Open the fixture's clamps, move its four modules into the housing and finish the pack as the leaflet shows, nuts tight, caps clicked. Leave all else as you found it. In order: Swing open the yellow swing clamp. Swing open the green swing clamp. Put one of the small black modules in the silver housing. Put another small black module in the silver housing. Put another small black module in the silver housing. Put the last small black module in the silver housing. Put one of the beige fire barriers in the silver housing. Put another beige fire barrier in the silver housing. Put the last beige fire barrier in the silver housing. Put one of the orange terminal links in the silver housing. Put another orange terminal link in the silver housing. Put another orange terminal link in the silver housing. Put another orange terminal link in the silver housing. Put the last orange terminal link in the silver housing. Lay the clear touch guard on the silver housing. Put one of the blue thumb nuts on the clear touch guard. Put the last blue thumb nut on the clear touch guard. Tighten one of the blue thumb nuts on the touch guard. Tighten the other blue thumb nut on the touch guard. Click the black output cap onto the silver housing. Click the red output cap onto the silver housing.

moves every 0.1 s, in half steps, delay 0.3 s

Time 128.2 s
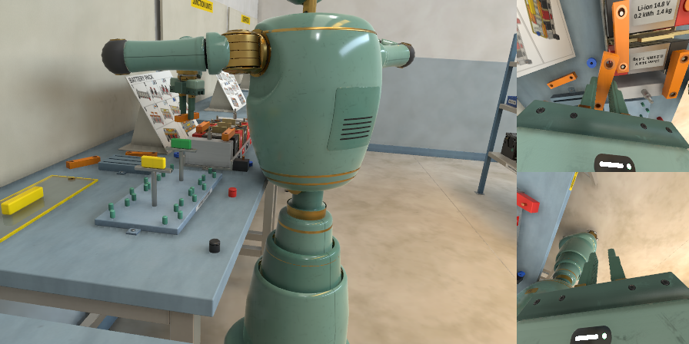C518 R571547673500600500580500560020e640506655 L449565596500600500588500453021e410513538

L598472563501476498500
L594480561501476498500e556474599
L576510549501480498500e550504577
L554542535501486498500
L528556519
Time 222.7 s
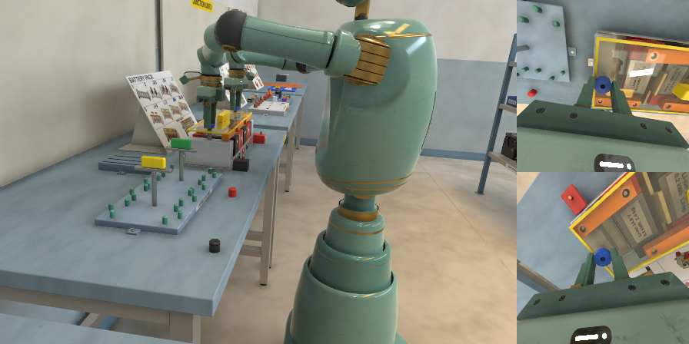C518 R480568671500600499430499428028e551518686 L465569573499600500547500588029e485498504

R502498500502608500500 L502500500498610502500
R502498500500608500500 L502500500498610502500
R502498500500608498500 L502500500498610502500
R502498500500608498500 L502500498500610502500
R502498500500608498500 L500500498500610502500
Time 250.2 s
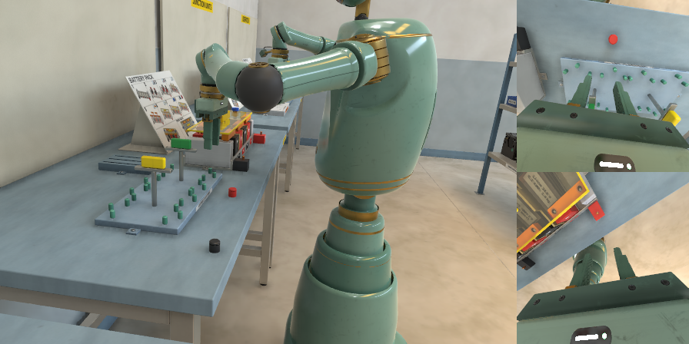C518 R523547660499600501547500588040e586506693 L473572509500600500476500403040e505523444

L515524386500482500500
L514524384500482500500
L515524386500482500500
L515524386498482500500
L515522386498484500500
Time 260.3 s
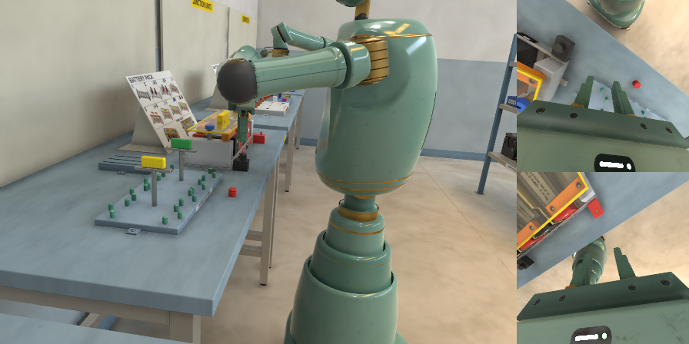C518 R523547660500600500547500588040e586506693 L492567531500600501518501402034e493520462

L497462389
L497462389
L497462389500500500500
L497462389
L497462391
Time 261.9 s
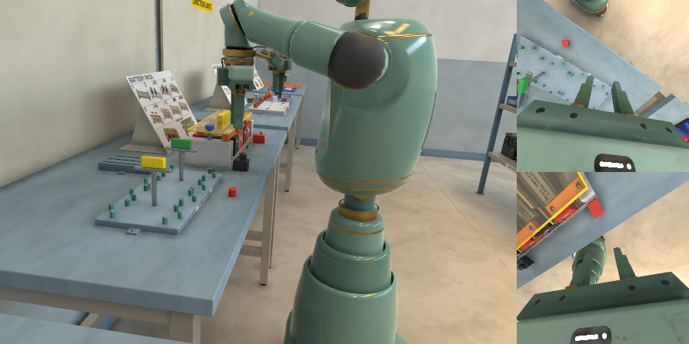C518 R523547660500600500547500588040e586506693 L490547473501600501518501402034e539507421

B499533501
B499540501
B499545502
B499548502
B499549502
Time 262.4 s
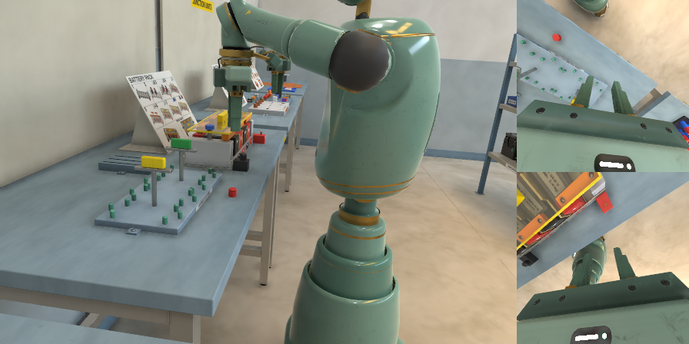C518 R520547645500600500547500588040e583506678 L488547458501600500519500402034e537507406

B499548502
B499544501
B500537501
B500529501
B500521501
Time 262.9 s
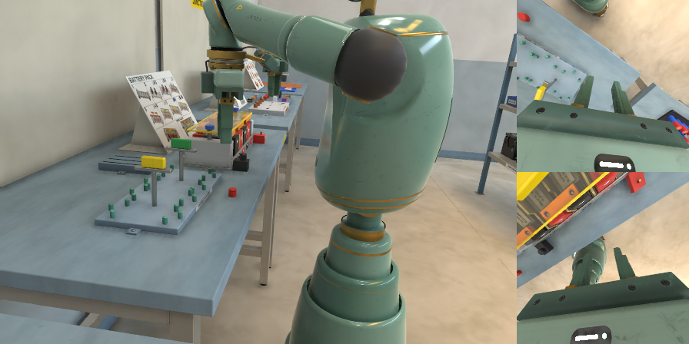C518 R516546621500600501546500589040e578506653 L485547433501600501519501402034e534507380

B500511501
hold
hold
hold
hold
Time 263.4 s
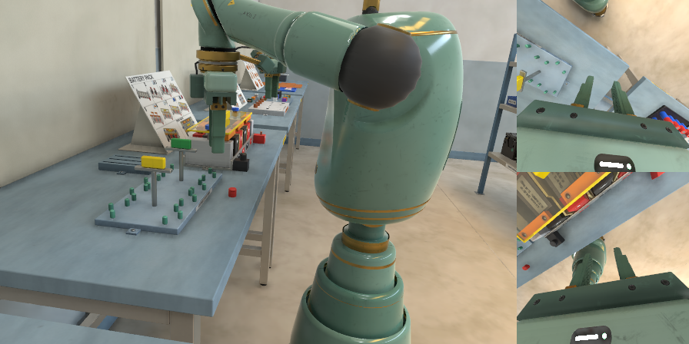C518 R514546609500600501546499589040e576506643 L484547421501600501520501402034e533507371

R494508477500490500500
R489518455500478500500
R483528430500468500500
R478536410500460500500
R474540401498454500500
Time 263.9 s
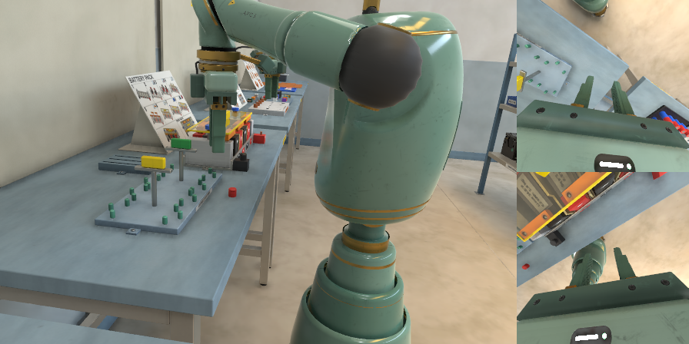C518 R513549605500600501539500592040e572506643 L484547422501600501520500402034e533507371

R473542395498452500500
R473542395498452500500
R473542395498452502500
R473542395498450502500
R473542395498450500500
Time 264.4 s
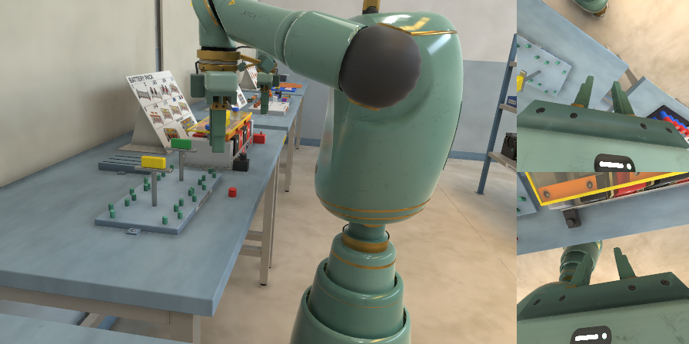C518 R506559581500600501502499600040e545506638 L484547422501600500520500402034e533507371

R473542393498452500500
R473542393498452500500
R473542395498450502500
R471542395498450502500
R471542395498452500500
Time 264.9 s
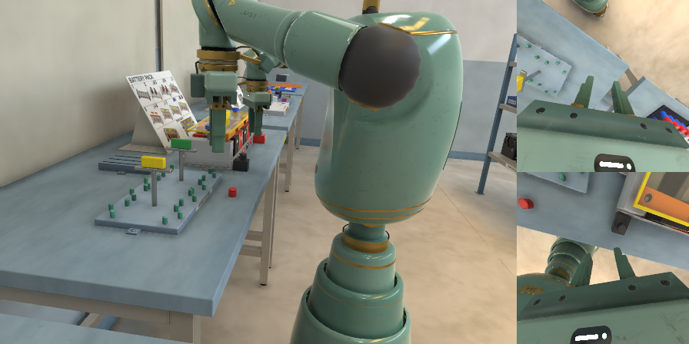C518 R499571551501600501456499590040e516514618 L484547422501600500520500402034e533507371

R473542395498452500500
R474540401498454502500
R475538409498458502500e480548412
R480530428498466502500
R486520450498476502500
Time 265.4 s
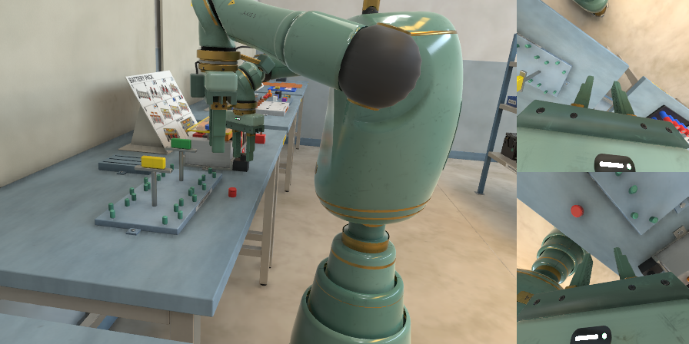C518 R491583522501600501420500560040e502525591 L484547422501600500520500402034e533507371

R492508477498488502500
R497502494
hold
hold
R498514500
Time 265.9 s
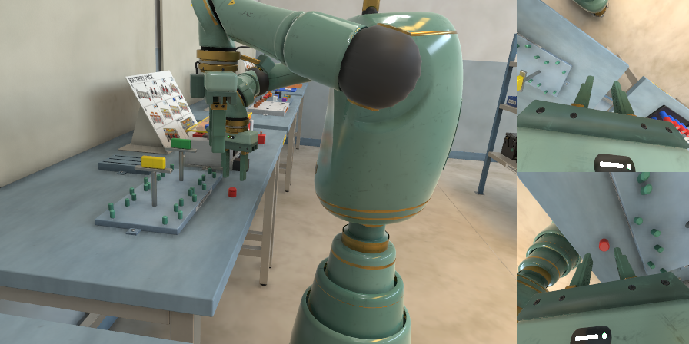C518 R488588508500600501409500541040e500531579 L484547422501600501520500402034e533507371

R496530501498500500500
R498534502
R498530502
R500528500500500500500
R500524500
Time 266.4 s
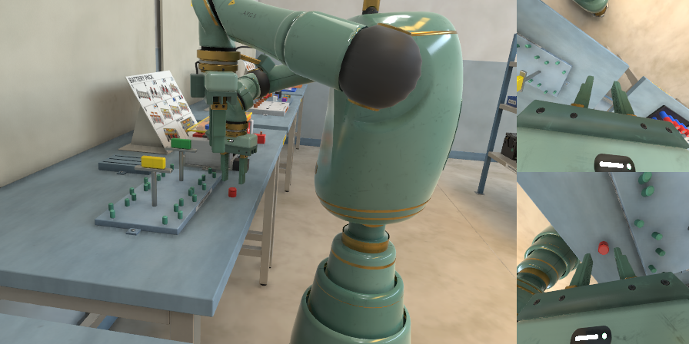C518 R487593508500600500409500541040e502535579 L484547422501600501520501402034e533507371

R500516500
R500508500
hold
R502500502
R502500502500500500470
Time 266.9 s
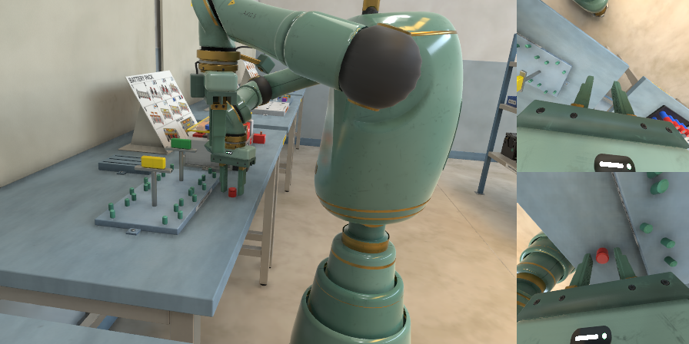C518 R486599508500600500409500541040e503538579 L484547422501600501520500402034e533507371

hold
hold
hold
hold
hold
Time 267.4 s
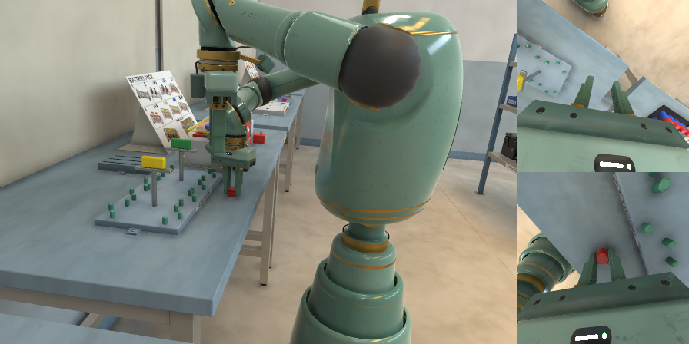C518 R487599508500600500409500541021e503539579 L484547422501600501520501402034e533507371

R506484513500496500500
R513468530500490500500
R526472563500482500500e512486563
R539482591502476498500e529494591
R543486607502472498500e541494603
R546486608502470498500
R546488608500470498500
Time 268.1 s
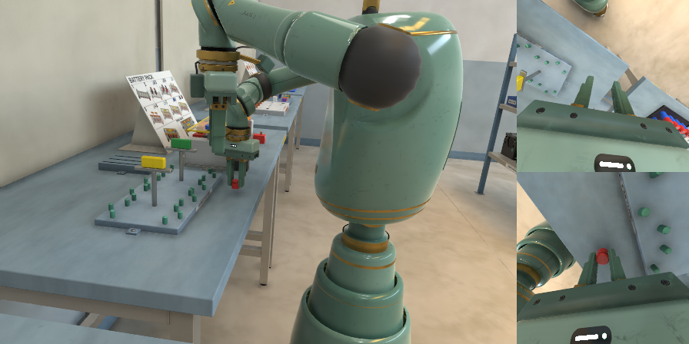C518 R492594521500600500404500529021e506536593 L484547422501600501520501402034e533507371

R544488608500470500500
R544486610502470500500
R544486610502470498500
R540486611502468498500
R534486612502468498500
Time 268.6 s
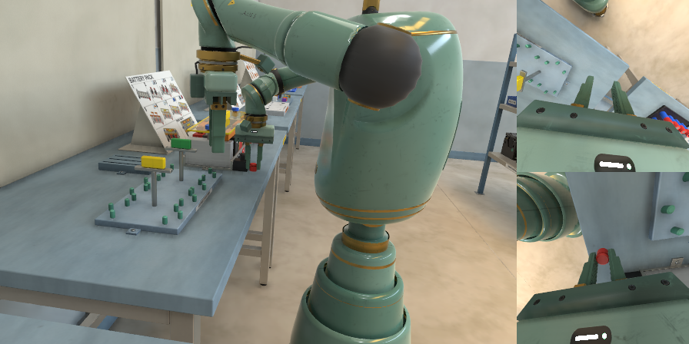C518 R502591548499600499400499503021e524532621 L484547422501600501520501402034e533507371

R528488615500470498500
R523486616500470500500
R519486617500468500500
R515486617502468500500
R508486616502470500500
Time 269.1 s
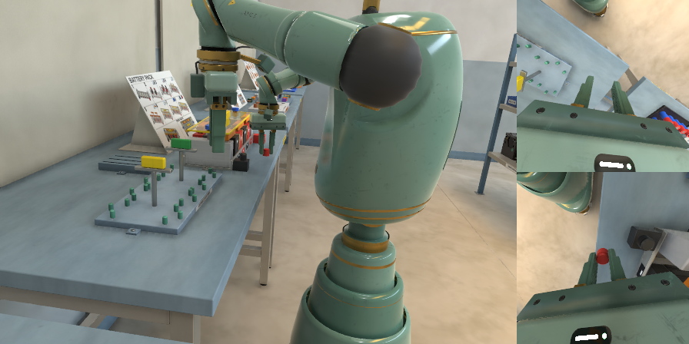C518 R511587579500600499403500474021e555522640 L484547422501600501520501402034e533507371

R502486617500470500500
R496486616500468500500
R494486614500468500500
R490486615500470502500
R488486617502470502500
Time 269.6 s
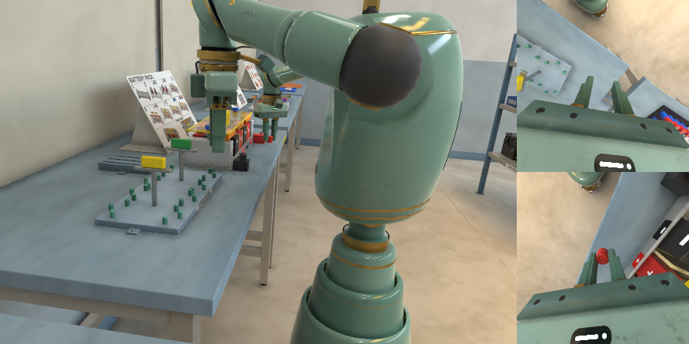C518 R514583611500600499415500447021e578511643 L484547422501600501520501402034e533507371

R488486615502470500500
R488488615502470500500
R489488611502470500500
R488488605502472502500
R491490582502478502500
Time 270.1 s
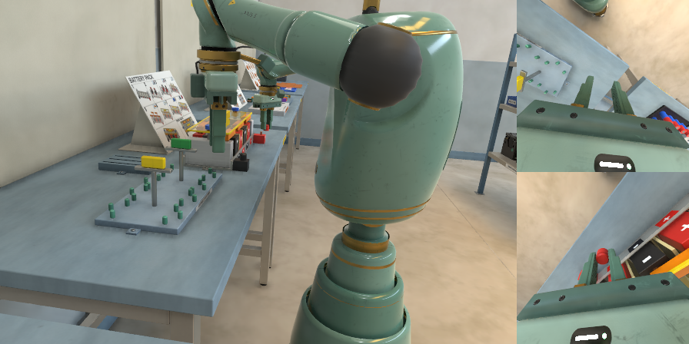C518 R511579644500600499434500425021e581509643 L484547422501600501520501402034e533507371

R493492556500484500500
R497496529502490500500
hold
hold
hold
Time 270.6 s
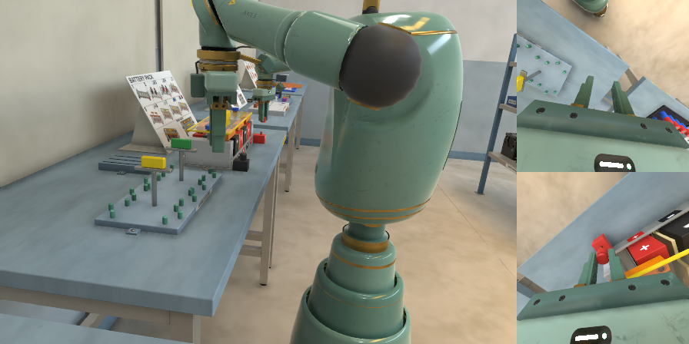C518 R508577666500600499451499413021e576511643 L484547422501600501520501402034e533507371

R500500500
R498502500
R498506500
R498510500
R498510498
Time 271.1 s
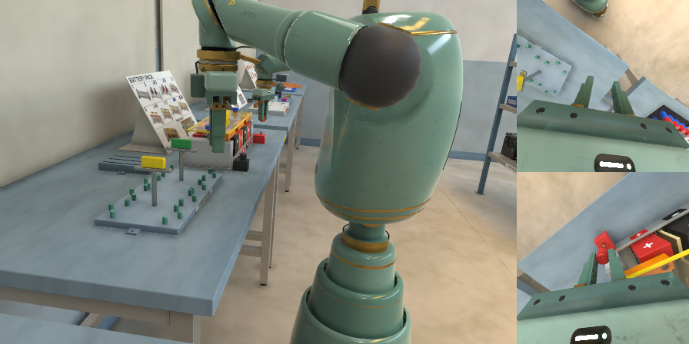C518 R508577667500600500452500412021e576511643 L484547422501600501520500402034e533507371

R498510498
R500510500498500500500
R500510500
R498510500
R498510500
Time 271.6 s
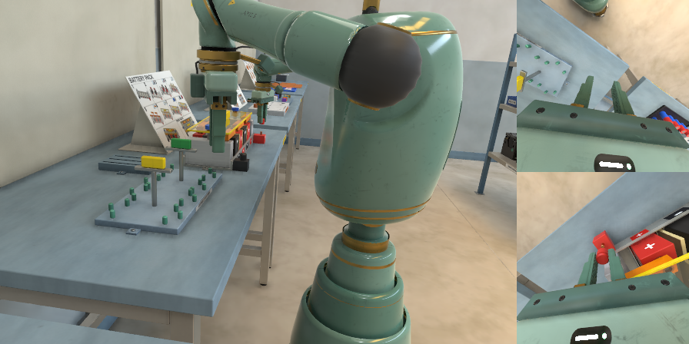C518 R508580667500600500452500412021e575512643 L484547422501600501520500402034e533507371

R500510498
R500510498
R500510500
R500510502
R502510500
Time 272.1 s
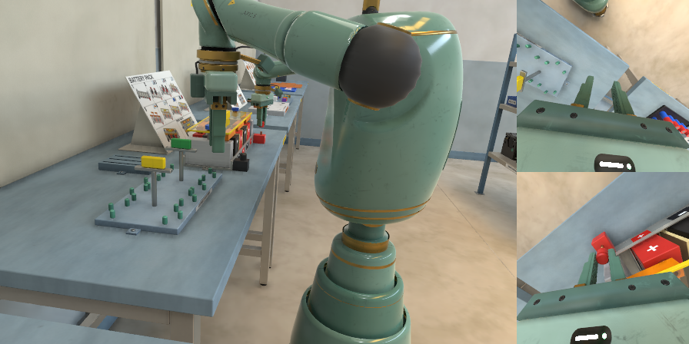C518 R507583666500600499452499412021e574513643 L484547422501600501520500402034e533507371

R502510500
R500510500
R500510500
R500510500
R500510500
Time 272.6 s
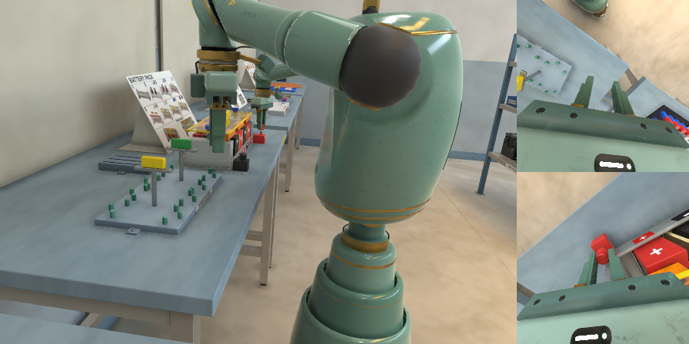C518 R507586667500600499452499412021e574514643 L484547422501600501520500402034e533507371

R502510500
R502512500
R502516500
R500516498
R500510498
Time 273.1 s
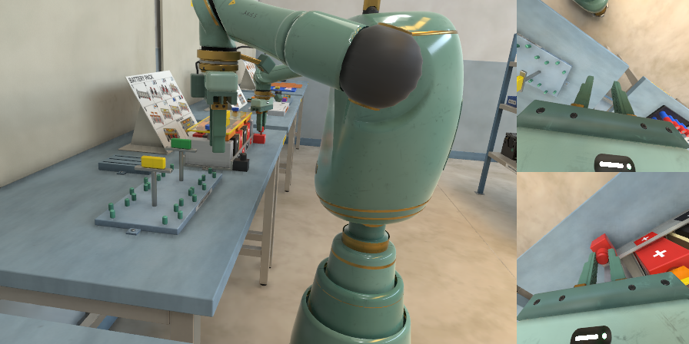C518 R507589667500600500452500413021e573514643 L484547422501600501520501402034e533507371

R500508498
R500512498
R500516498
R500516498
R500500500500500500500
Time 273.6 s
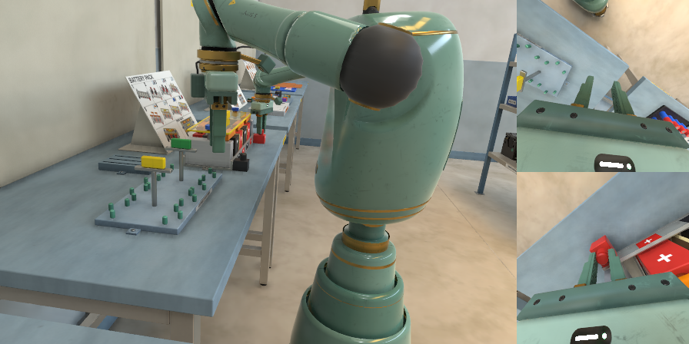C518 R507591667500600500451500413021e573515643 L484547422501600501520501402034e533507371

hold
hold
hold
hold
hold
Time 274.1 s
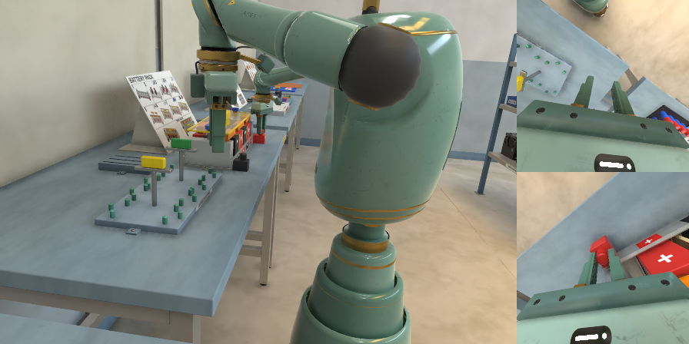C518 R507591667499600500452500413021e573515643 L484547422501600501520500402034e533507371

R498500498498500500500
R498500498498500500514
hold
hold
hold
R502496498
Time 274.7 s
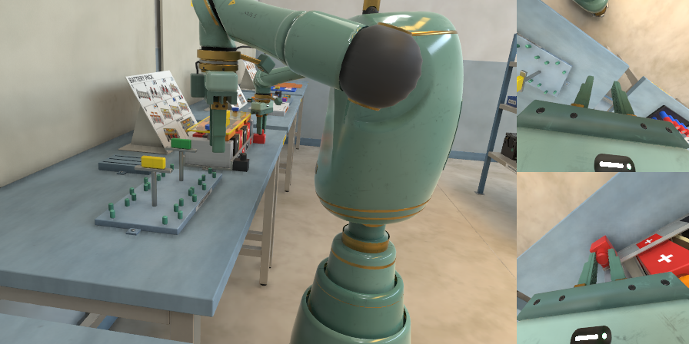C518 R507591667499600500452500413035e573515643 L484547422501600501520500402034e533507371

R502476498
R501452494
R503428479
R505410465
R503400457
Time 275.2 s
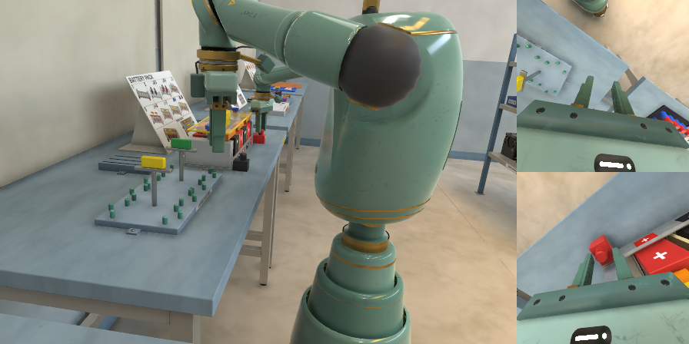C518 R507584665499600500451499413035e574514643 L484547422501600501520500402034e533507371

R503398455
R505400455
R505404457
R503424467
R502446475
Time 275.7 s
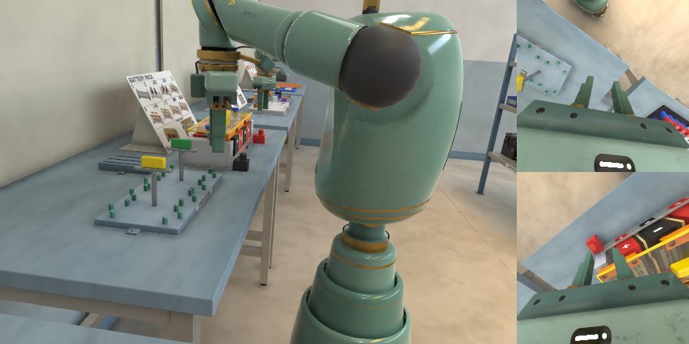C518 R508559655499600500452500413035e581508643 L484547422501600501520500402034e533507371

R502472486
hold
R500500500
R500500502500500498500
hold
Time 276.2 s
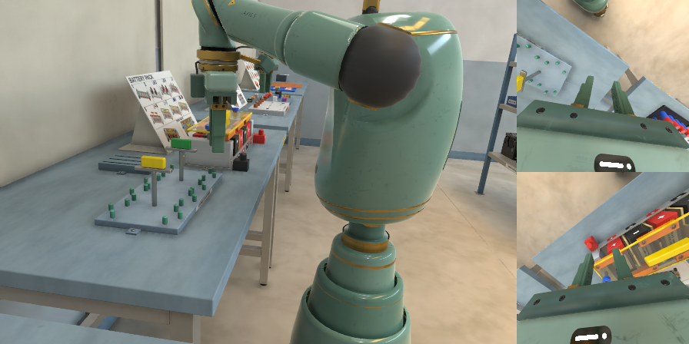C518 R509547649499600500452499412035e580507643 L484547422501600501520500402034e533507371

hold
hold
hold
hold
hold
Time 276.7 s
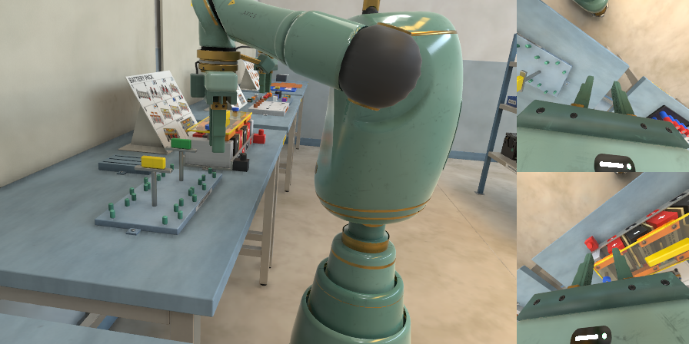C518 R509547649500600500452500413035e580507643 L484547422501600501520500402034e533507371

hold
hold
hold
hold
hold
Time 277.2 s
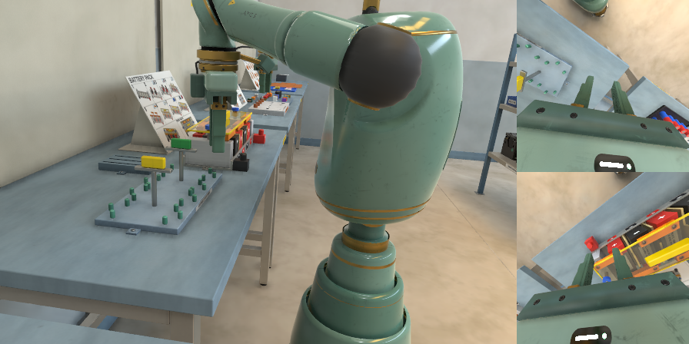C518 R509547649500600500452500412035e580507643 L484547422501600501520500402034e533507371

done
